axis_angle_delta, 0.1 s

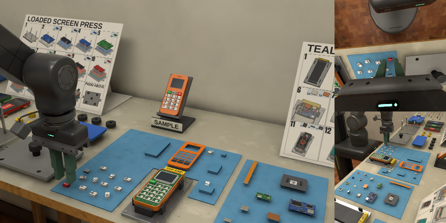R 336 -83 29, 0 0 -100, 4 100 0, 22. Camera -156 -530 454, 84 36 -40, 40 -92 1

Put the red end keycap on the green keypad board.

position: 0.0 0.0 -0.3
